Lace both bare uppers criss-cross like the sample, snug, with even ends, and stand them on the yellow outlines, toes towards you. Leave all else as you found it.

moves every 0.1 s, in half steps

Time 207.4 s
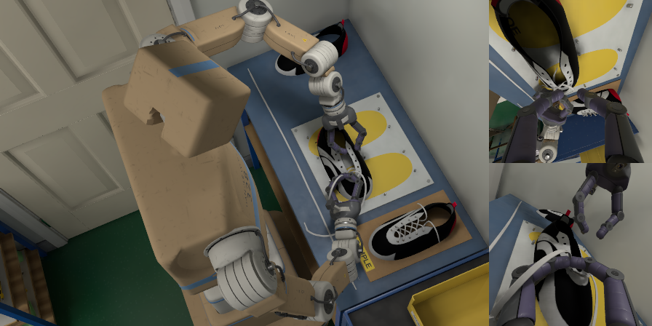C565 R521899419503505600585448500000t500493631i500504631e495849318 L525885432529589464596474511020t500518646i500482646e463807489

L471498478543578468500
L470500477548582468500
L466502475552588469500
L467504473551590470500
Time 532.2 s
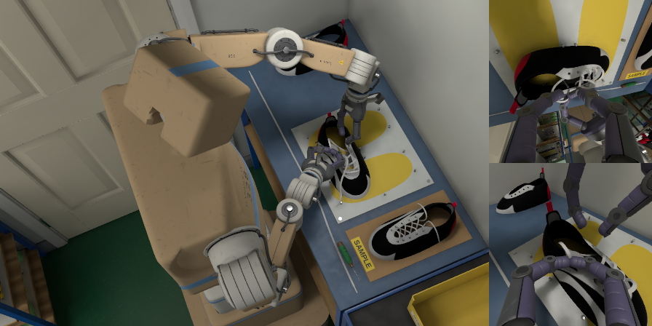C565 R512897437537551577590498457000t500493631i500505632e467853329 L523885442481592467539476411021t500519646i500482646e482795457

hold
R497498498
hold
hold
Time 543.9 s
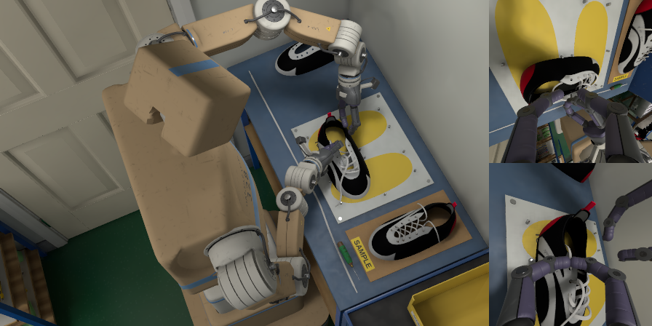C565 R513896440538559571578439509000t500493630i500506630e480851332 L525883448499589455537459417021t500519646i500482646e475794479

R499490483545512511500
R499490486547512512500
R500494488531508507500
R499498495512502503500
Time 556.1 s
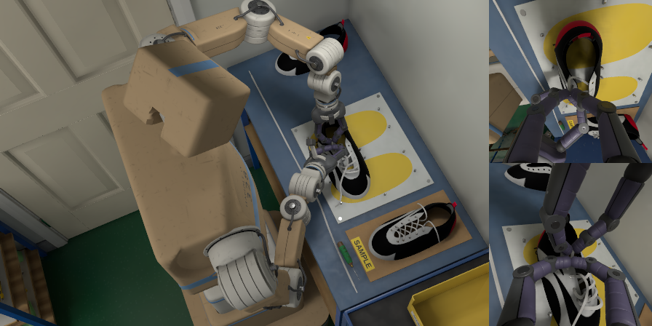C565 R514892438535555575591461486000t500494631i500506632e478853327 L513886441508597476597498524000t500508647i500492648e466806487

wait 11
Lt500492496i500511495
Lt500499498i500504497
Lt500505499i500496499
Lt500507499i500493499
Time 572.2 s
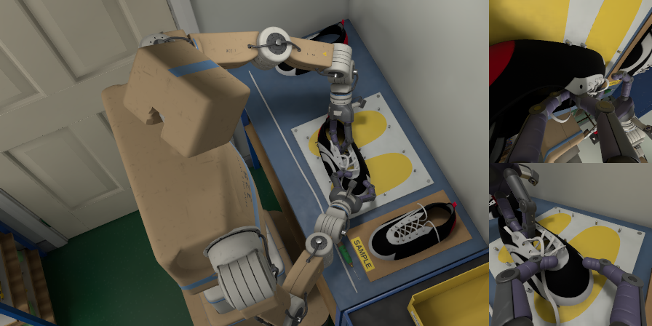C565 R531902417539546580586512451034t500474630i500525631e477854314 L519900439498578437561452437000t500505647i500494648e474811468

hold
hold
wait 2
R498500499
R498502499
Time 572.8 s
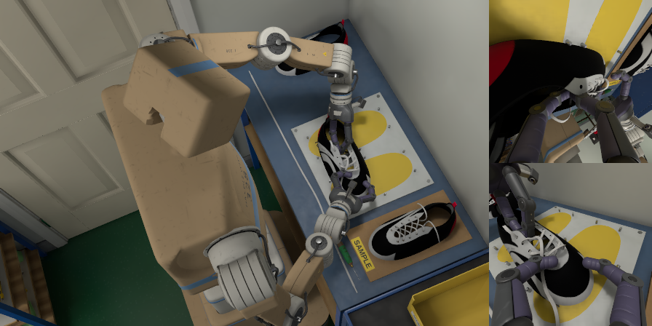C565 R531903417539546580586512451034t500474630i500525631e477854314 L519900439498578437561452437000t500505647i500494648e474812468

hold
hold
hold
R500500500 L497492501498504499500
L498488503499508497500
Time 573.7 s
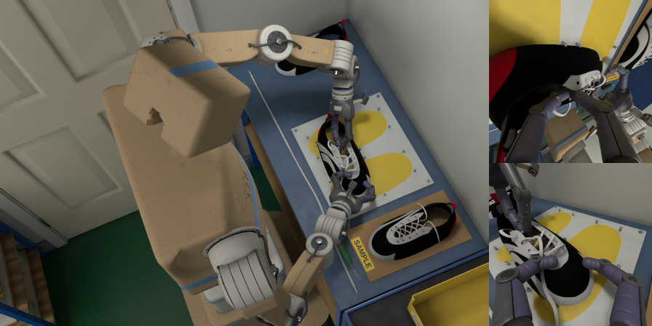C565 R531903417539546580586513451034t500474630i500525631e477854314 L520897441496578437554449433000t500505647i500494649e474810469

L489478498510502487500
L486474496516500482500
L489464498519504472500i500513494
L494460499516510465500t500491496i500515493
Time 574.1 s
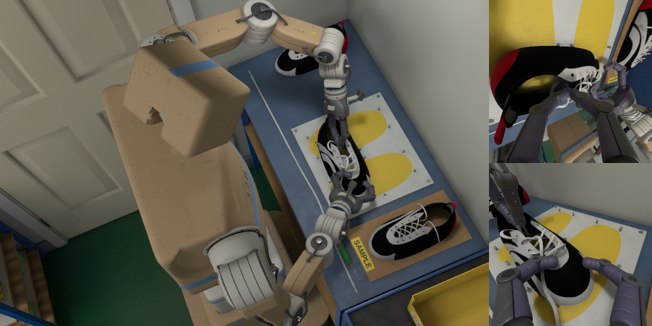C565 R531903417539546580586513451034t500475630i500525631e477854314 L519891442508584446544448426000t500505647i500494649e466807486

L501458491503516460500i500516492
L509460482485516460500t500489495i500518491
L515466467456508464500i500519490
Rt500500501 L520472460436502470500t500488494i500520490
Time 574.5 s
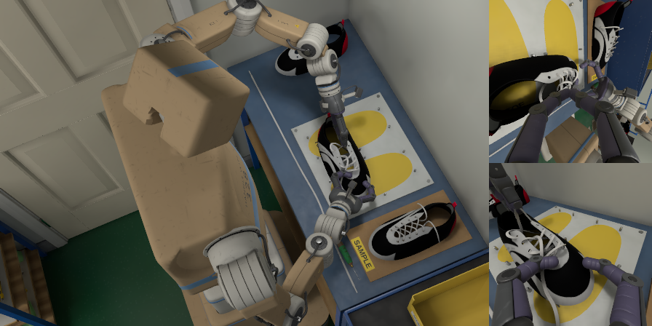C565 R531903417539546580586513451034t500475630i500525631e477854314 L522884437524568431522427435000t500505647i500494649e456809495

L515482472446498481500
L508490484471498489500
Rt500499501 L501494491
hold
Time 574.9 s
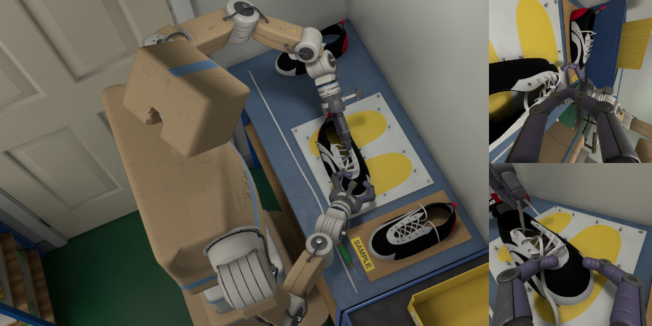C565 R531903417539546580586513451034t500475630i500525631e477854314 L523882434529552420518415451000t500505647i500494649e453815494

hold
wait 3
L501500498
L502500497
hold
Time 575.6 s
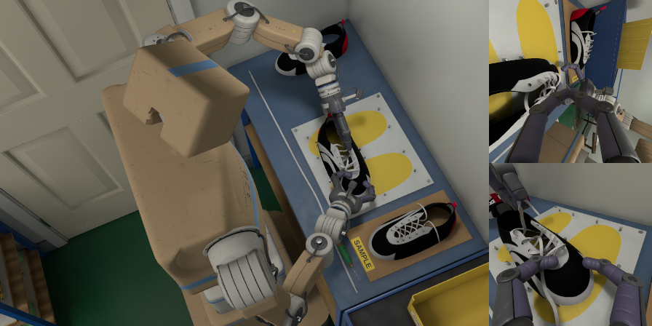C565 R531903417539546580586513451034t500475630i500525631e477854314 L524882434529552420518415451000t500505647i500494649e454815494

hold
hold
L503490483498498499500
Rt500499501 L508484467
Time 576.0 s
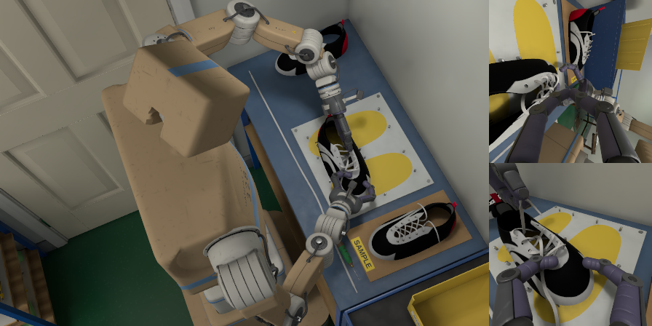C565 R531903417539546580586513451034t500475630i500525631e477854314 L524881432529552420518414452000t500505647i500494649e454816493

L507486474499498502500
L503492488
hold
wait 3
L498496496
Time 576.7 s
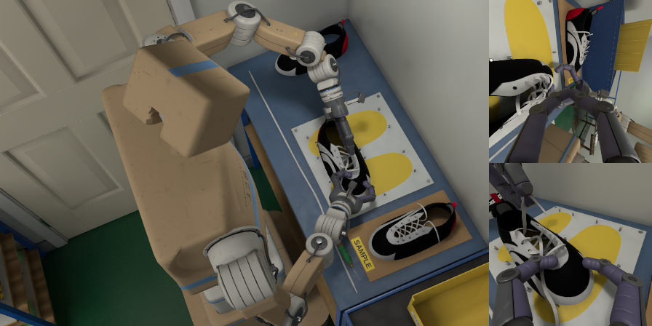C565 R531903417539546580586513451034t500474630i500525631e477854314 L525880429529552420519414452000t500505647i500494649e454816493

L500494496
L501490494
L501490494
L501490494
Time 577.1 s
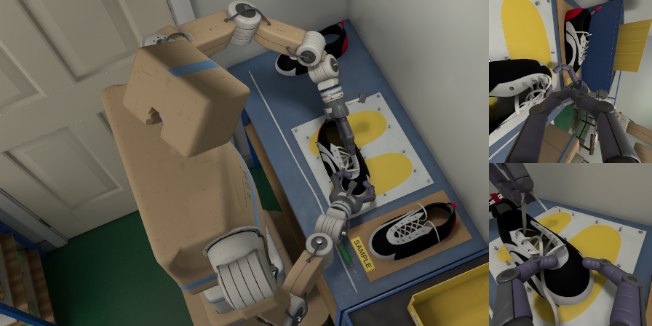C565 R531903417539546580586513451034t500474630i500525631e477854314 L526879428529552420519415452000t500505647i500494649e455815493

L497500501t500491496i500516493
Li500516492
L496500500
hold
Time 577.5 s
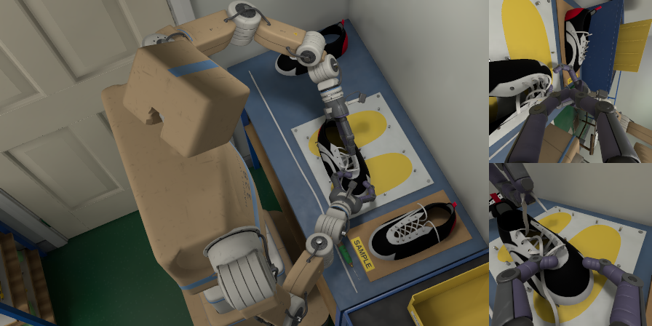C565 R531903417539546580586513451034t500474630i500525631e477854314 L526879429529552420519414452000t500505647i500493649e455816493

hold
hold
L497500501t500493497i500513494
L496502502
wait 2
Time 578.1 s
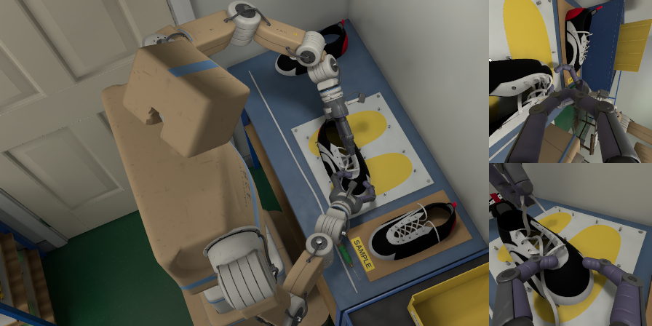C565 R531903417539546580586513451034t500474630i500525631e477854314 L525880429529552420519414452000t500505647i500493649e454816493

Rt500500501
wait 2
L499494497
L501492494
L502490492
L502490492
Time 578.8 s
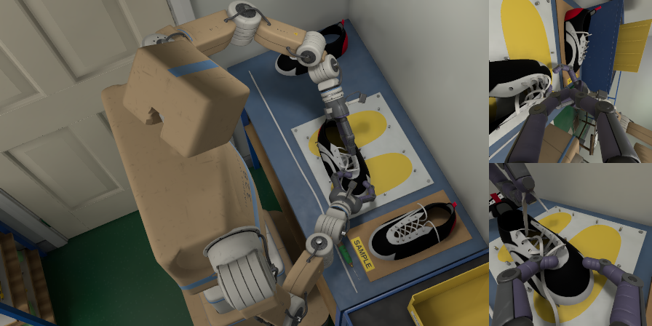C565 R531903417539546580586513451034t500475630i500525631e477854314 L526879428529552420519415452000t500505647i500493649e455815493

L501488494
L501488494
L501490494
L502490492
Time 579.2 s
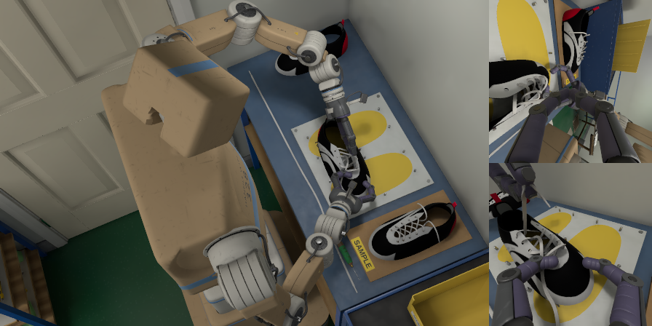C565 R531903417539546580586513451034t500475630i500525631e477854314 L527878427529552420519415452000t500504647i500493649e455815493

L498498499
Rt500499501
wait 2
Rt500499500
hold
Lt500494497i500513494
L498498499
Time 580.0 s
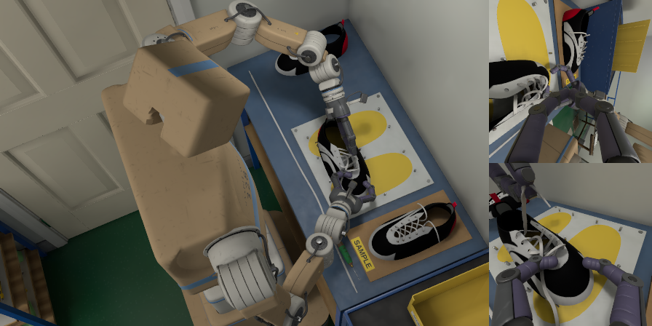C565 R531903417539546580586513451034t500474630i500525631e477854314 L527878428529552420519414452000t500504647i500493649e455815493

L497500501
L496502500
L496500500
hold
hold
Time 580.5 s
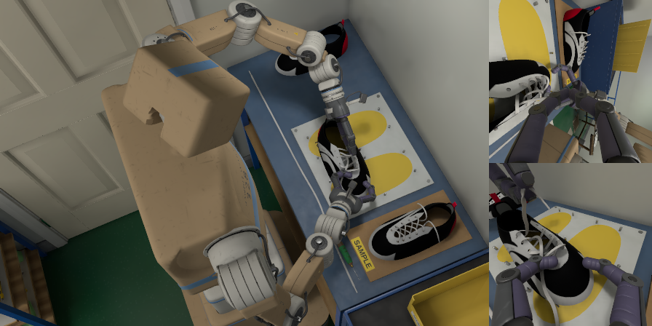C565 R531903417539546580586513451034t500474630i500525631e477854314 L526878428529552420519414452000t500504647i500493649e455815493

R494486491 L480496506505498503500
R489474484 L459498517507498507500
R489476487 L442500526512496512500
R494486494496498500500t500505500i500495500 L437502527513494513500
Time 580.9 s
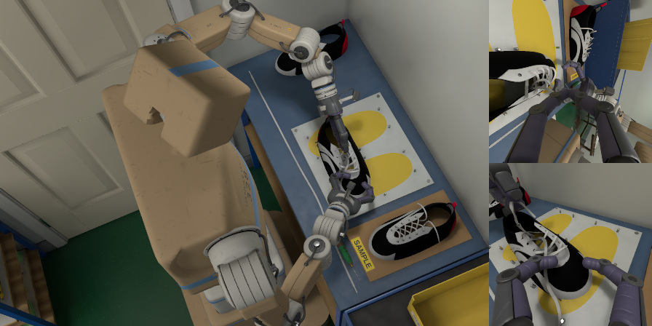C565 R530900415539547580586512451035t500474630i500525631e475854311 L521879431529556422522417449000t500504647i500493649e450814498

R490482494469494500500t500502499i500497498 L439508523513494513500
R478470489441490504500t500504500i500496500 L444518519511494513500
R472470485428484507500t500500499i500498499 L449532511511494513500
R474480482425480511500t500502499i500495499 L453544504509494512500
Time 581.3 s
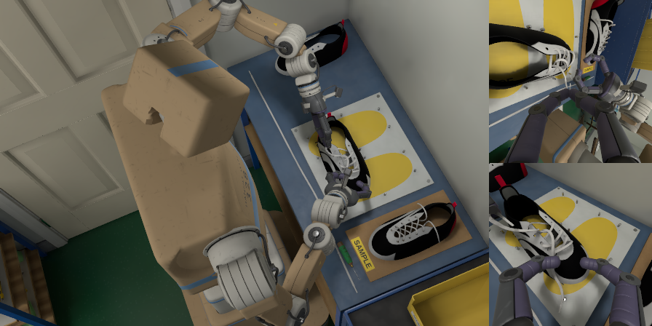C565 R526897413532571563589500455027t500478630i500521630e479853314 L508883436527566430533425443000t500504647i500493649e442813503

R478492482426474513500t500499500i500499500 L461546499507494511500
R480502483432470515500t500502500i500496499 L469540497506496509500
R483502490456478511500t500500501i500500501e507478591 L480524497506498506500
Rt500503499i500497499e525482543
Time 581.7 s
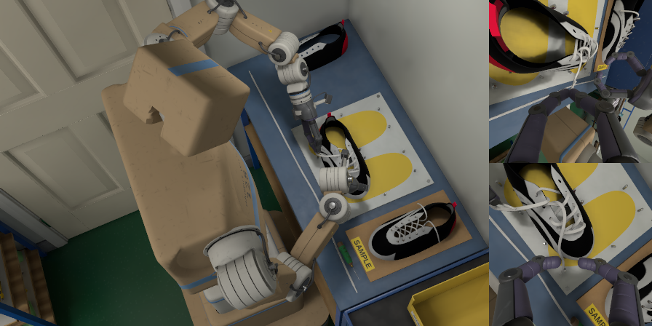C565 R522897409517593532596492472023t500478629i500518629e482850333 L502891437524570433540430441000t500504647i500493649e439816503

Rt500501500i500502501e538484518
R499498497499500502500e543482514
Rt500500501e557476514
Re563472508 L498498499
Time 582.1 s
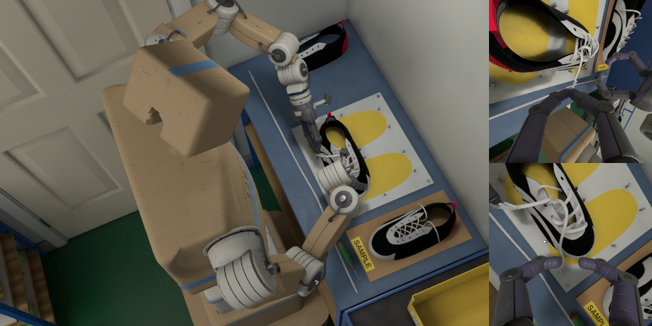C565 R521897409517594529596491474023t500479630i500519630e490847335 L502892436524571434540431440000t500504647i500493649e440816503

Re561470504
Re564466502
R498500496498498503500e561462507
R494512491478486510500e542454549 L498500496t500498498i500508496
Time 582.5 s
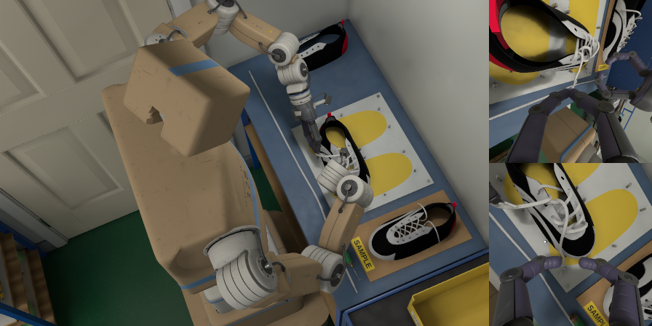C565 R521897409516594529596491475023t500480630i500520630e502841335 L502892437524571434540431440000t500504647i500493649e439816503

R486524489456472518500e527434598 L497502498t500507499i500498497
R479524492452468520500 L496502500t500513500i500490498
R484514492466478514500 Lt500513500i500488499
R489506491481488507500
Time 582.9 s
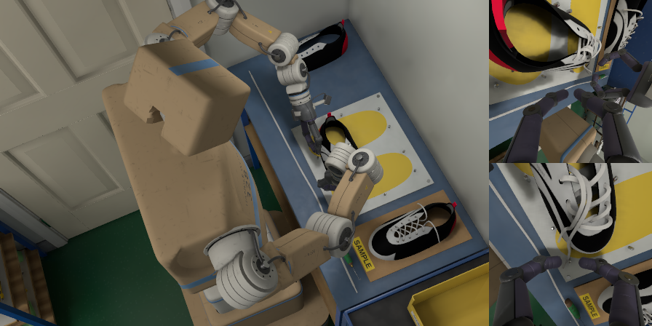C565 R518902407501600503600499494024t500480630i500520630e506829353 L501893437524571434540430440012t500516646i500487646e439816503

R495502492493494503500 Lt500503500
L498494496502498501500
L497490501502496504500
R498496496 L493480512503490511500
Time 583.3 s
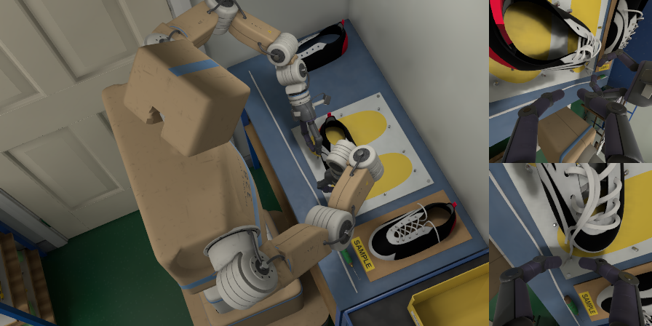C565 R518903407500600500600500497024t500480630i500520630e506827355 L501892437524572435542431440020t500519646i500482646e439816503

L487464525505478522500
L488456530505466534500
L499460528503456542500
L511474521498448546500
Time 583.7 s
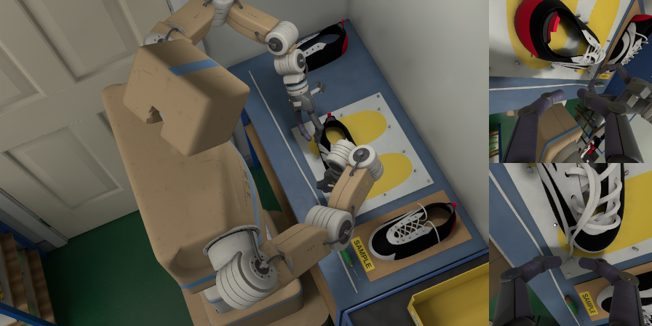C565 R518903407500600500600500497024t500480630i500520630e506827354 L500885443522578442567445451020t500519646i500482646e438811506

L521484515493442545500
L523490509494450536500
L514494504498470522500
L504496500499488509500
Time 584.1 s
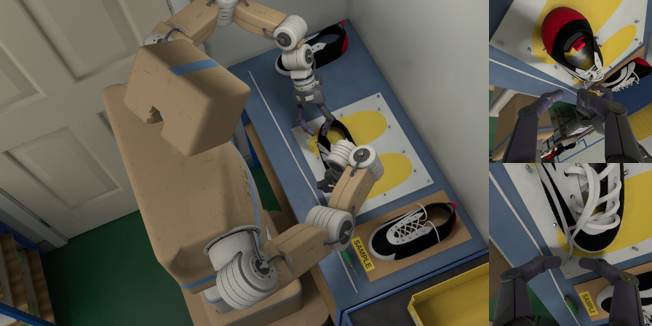C565 R518903407500600500600500497024t500480630i500520630e506827354 L504883446520582446591464478020t500519646i500482646e442810504

hold
hold
L498498496
hold
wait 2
